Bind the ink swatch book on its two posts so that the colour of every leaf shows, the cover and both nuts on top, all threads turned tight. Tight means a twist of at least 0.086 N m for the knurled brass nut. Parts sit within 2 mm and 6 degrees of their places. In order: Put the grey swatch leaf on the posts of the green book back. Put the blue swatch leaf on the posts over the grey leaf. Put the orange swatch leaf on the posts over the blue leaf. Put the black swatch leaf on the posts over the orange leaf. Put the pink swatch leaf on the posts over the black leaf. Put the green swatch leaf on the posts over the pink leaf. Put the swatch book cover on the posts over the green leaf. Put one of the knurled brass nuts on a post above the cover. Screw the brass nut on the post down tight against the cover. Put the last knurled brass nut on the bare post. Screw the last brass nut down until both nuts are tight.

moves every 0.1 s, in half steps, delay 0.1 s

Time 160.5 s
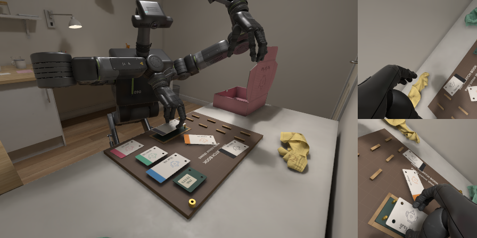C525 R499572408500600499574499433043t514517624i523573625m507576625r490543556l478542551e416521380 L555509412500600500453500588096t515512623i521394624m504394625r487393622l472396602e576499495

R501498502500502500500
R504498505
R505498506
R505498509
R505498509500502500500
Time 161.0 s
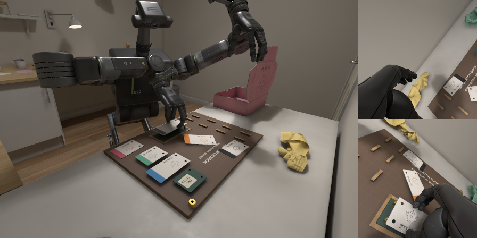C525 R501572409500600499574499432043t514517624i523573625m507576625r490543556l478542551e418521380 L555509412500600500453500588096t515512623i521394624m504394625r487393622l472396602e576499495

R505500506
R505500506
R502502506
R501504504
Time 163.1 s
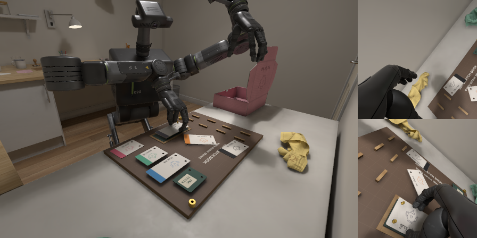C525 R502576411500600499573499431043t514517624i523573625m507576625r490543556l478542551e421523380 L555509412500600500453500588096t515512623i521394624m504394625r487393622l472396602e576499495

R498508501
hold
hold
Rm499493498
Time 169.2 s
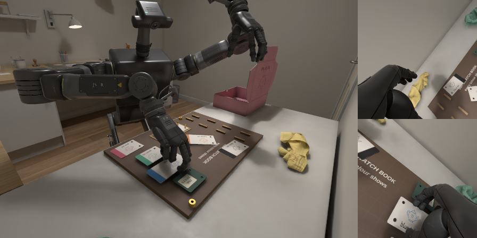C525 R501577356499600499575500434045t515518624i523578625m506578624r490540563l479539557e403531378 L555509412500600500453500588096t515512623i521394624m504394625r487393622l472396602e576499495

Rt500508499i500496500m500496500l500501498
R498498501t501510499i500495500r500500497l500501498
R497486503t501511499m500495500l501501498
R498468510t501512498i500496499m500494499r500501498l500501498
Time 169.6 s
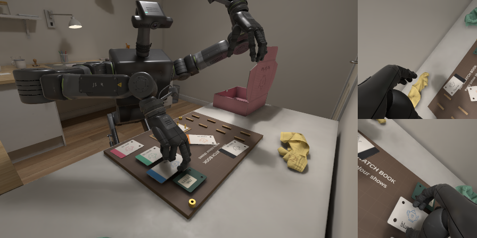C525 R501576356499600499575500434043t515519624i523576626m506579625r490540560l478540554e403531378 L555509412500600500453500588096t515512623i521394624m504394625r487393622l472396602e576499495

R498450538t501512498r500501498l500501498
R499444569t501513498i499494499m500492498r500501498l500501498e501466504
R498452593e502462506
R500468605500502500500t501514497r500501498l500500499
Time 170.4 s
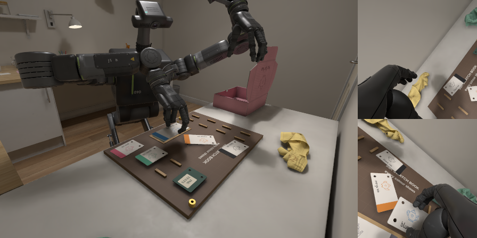C525 R501565392500600498574499433043t515519624i523576625m507579625r490542557l478541552e408521379 L555509412500600500453500588096t515512623i521394624m504394625r487393622l472396602e576499495

R498520593e545490504
R498526572e538498502
R499526543
R498520520502500499500
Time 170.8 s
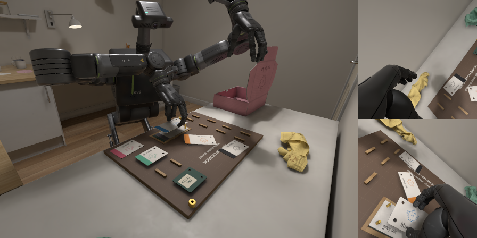C525 R501570408500600498573499432043t515519624i523576625m507579625r489543556l478542551e417519380 L555509413500600500453500588096t515512623i521394624m504394625r487393622l472396602e576499495

hold
R497502503
hold
hold
hold
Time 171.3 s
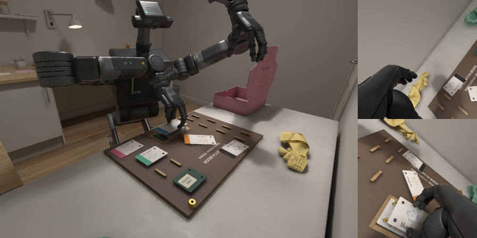C525 R501572409500600499573499432043t515519624i523576625m507579625r489543556l478542551e417520380 L555509412500600500453500588096t515512623i521394624m504394625r487393622l472396602e576499495

R501498504500502500500
R502498509
R503498510
R503500510
R502500509500502500500
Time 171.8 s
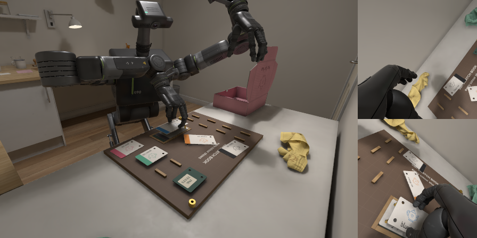C525 R501572410500600499573499431043t515519624i523576625m507579625r489543556l478542551e420520380 L555509412500600500453500588096t515512623i521394624m504394625r487393622l472396602e576499495

R501502507
R500502506
R500504506
R500506503
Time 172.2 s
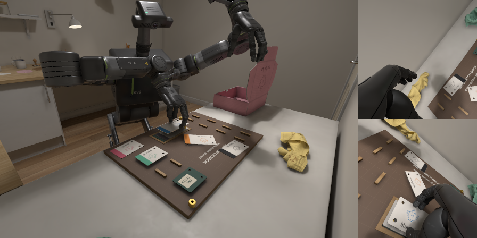C525 R502573412500600499572499431043t515519624i523576625m507579625r489543556l478542551e421520381 L555509412500600500453500588096t515512623i521394624m504394625r487393622l472396602e576499495

R498508501
R497508500
R497506500
R497504500
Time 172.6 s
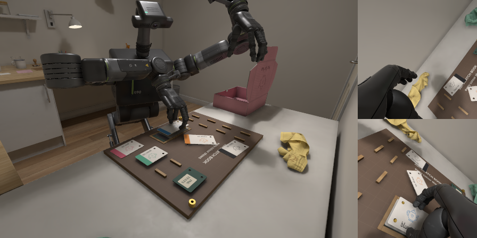C525 R502575412500600499572499431043t514519624i523576625m507579625r489543556l478542551e421522380 L555509412500600500453500588096t515512623i521394624m504394625r487393622l472396602e576499495

R498500501
R500500503
hold
R497500503
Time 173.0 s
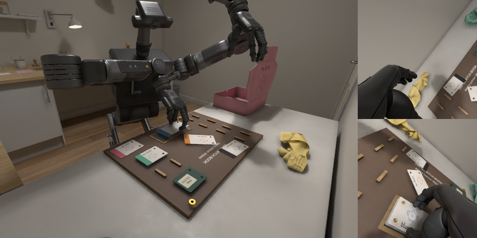C525 R502575412500600499572499431043t514519624i523576625m507579625r489543556l478542551e422522380 L555509412500600500453500588096t515512623i521394624m504394625r487393622l472396602e576499495

hold
R496500501
R497500500
hold
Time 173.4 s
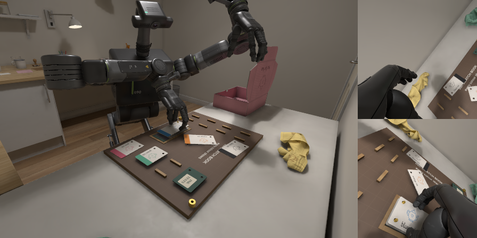C525 R502575412500600499572499431043t514519624i523576625m507579625r489543556l478542551e422522380 L555509412500600500453500588096t515512623i521394624m504394625r487393622l472396602e576499495

R500500500
R498504501
R498506501
R497506500
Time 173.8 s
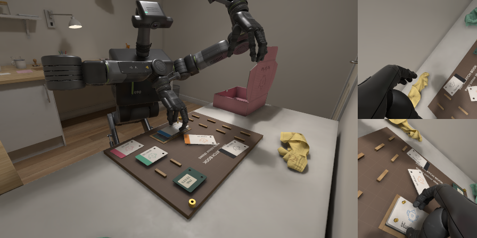C525 R502576412500600499572499431043t514519624i523576625m507579625r489543556l478542551e422523380 L555509412500600500453500588096t515512623i521394624m504394625r487393622l472396602e576499495

R497504500
R498502501
hold
hold
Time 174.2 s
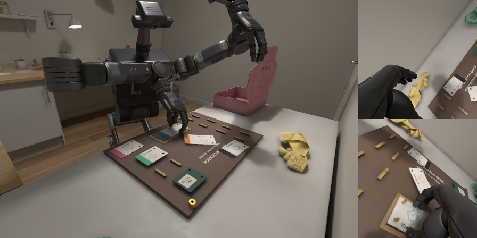C525 R502578412500600499572499431043t514519624i523576625m507579625r489543556l478542551e422524380 L555509412500600500453500588096t515512623i521394624m504394625r487393622l472396602e576499495

Rm499492498
Rt502511498i500495499m499493498l500500501
Rt501504499i500499500m499497499r501498503l500500503
Rt501497500i501503500m499500500r500499505l501498506
Rt501495500i501504500m500501500r500498508l501498507
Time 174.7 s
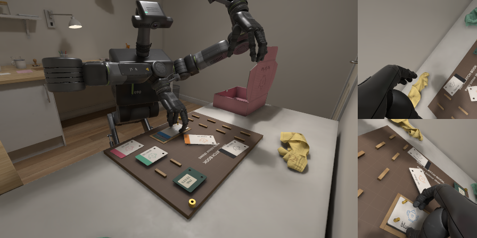C525 R502578412500600499572499431043t515519624i523576625m506579625r490541559l478541554e422524380 L555509412500600500453500588096t515512623i521394624m504394625r487393622l472396602e576499495

Rt501494500r500499506
Rt500494500r500499505l501499503
Rt500498500r500500502
hold
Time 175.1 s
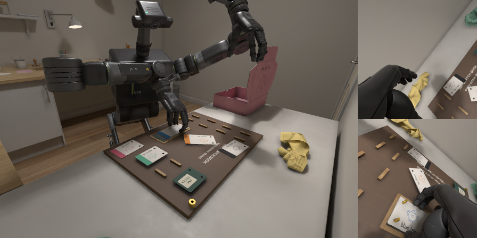C525 R502578412500600499572499431052t515513624i524579625m507580625r490540566l479539559e422524380 L555509412500600500453500588096t515512623i521394624m504394625r487393622l472396602e576499495

R497496500
R497494500
R498486501
R498476501
R513464491500510500500
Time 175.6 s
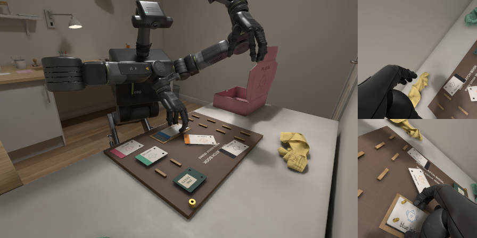C525 R502576412500600499572499431051t515513624i524579625m507580625r490540566l479539560e422522380 L555509412500600500453500588096t515512623i521394624m504394625r487393622l472396602e576499495

R533454474501528502500e536468514
R551460462501544504500e561468522
R563472454502556506500e580478529
R566490451502562506500e585490532
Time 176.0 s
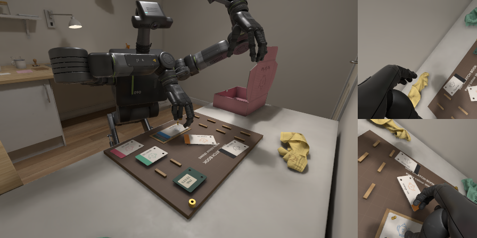C525 R510568406498600500554501416051t515513624i524579625m507580625r490540566l479539560e433516385 L555509412500600500453500588096t515512623i521394624m504394625r487393622l472396602e576499495

R566504451501562504500
R559518455500554503500
R547530463501544502500
R529532475501530502500
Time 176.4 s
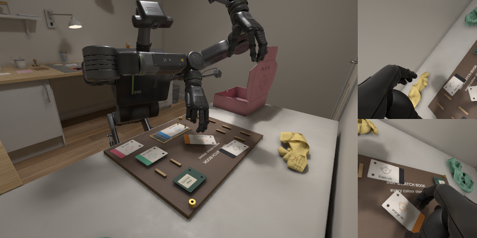C525 R524570396495600503515504401051t515513624i524579625m507580625r490540566l479539560e450519392 L556509412500600500453500588096t515512623i521394624m504394625r487393622l472396602e576499495

R514524488
R503512497
R497504500499500498500
R497500500
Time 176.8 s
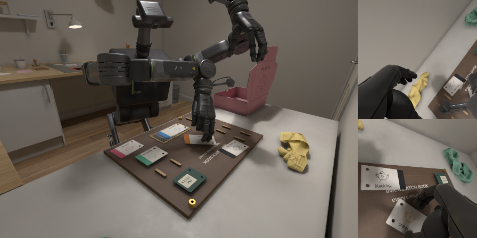C525 R527575393495600505505505400051t515513624i524579625m507580625r490540566l479539560e453521393 L555509412500600500453500588096t515512623i521394624m504394625r487393622l472396602e576498495

hold
R498498501
R498500501
R498504501498500501500
R498506501
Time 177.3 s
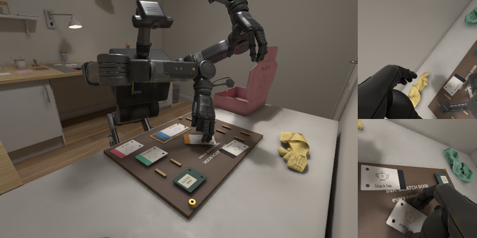C525 R528575393495600504505504400051t515513624i524579625m507580625r490540566l479539560e453522393 L555509412500600500453500588096t515512623i521394624m504394625r487393622l472396602e576498495

R498506501
R497506500
R497506500
R497506500
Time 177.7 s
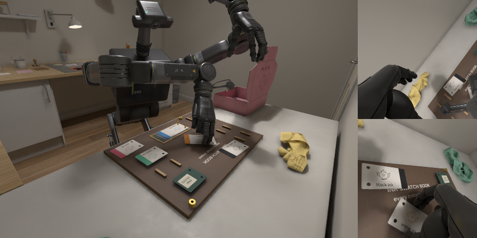C525 R528577393494600504505504400051t515513624i524579625m507580625r490540566l479539560e453523393 L555509412500600500453500588096t515512623i521394624m504394625r487393622l472396602e576499495

R498506501
R497504503
hold
hold
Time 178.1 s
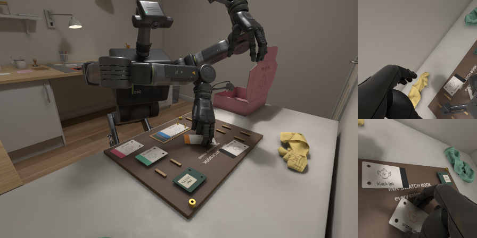C525 R528578393494600503505504400052t515513624i524580625m507580625r490540566l479539560e453523393 L555509413500600500453500588096t515512623i521394624m504394625r487393622l472396602e576498495

Rt500501500
Rt500505500
hold
hold
R497502500t500505500
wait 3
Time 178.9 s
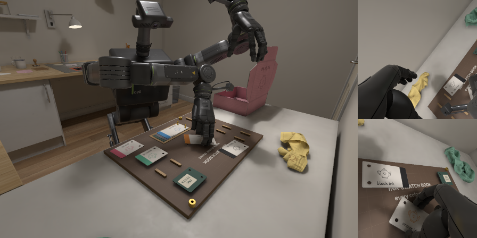C525 R528578393494600504505504400050t515516624i524580625m507580625r490540566l479539560e453523393 L555509413500600500453500588096t515512623i521394624m504394625r487393622l472396602e576499495

Rt500504500
Rt500504500
Ri500498500m500498500
Rt500506499i499496500m500497500r500500498l500501498
Rr500500497l500500498
Rt500506499m500496500l500500497
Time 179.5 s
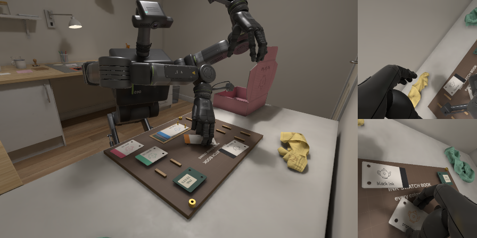C525 R528578393494600503505504400046t515518624i524579625m507579625r490540565l479539559e453523393 L555509412500600500453500588096t515512623i521394624m504394625r487393622l472396602e576499495

Ri500497500r500501498l500500498
hold
Rt501508499i500496500m500496499r500501498l501501498
R497492503t501510499m500495499r500501497
R497480503e501484504
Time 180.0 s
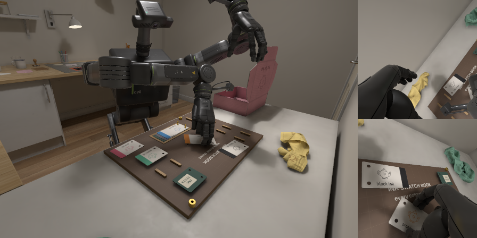C525 R528578393494600504505504400045t515518624i524578625m507579625r490541561l479540555e453523393 L555509412500600500453500588096t515512623i521394624m504394625r487393622l472396602e576499495

R485458507499492498500t501511498i500496499m500494499r500501497l500501498
R469436519499480498500t501512498
R448438531497462497500t501513497i499495499m499493498r500501498l500501498
R432456540499444496500t501514497m499492498r500501498
